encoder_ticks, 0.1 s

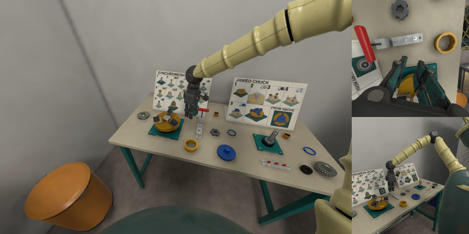R joints 141 18 36 108 -44 -54 -1, 687 -66 135, 0 0 -100, -79 62 0, 26. Torso joints 547. Base. Camera 135 2 566, 77 3 -64, 3 -100 0
3649,2256,2460,3281,1542,1429,2037,26,547,0,0,2048

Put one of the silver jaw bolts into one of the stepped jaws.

3682,2242,2408,3309,1578,1469,2206,26,548,0,0,2048
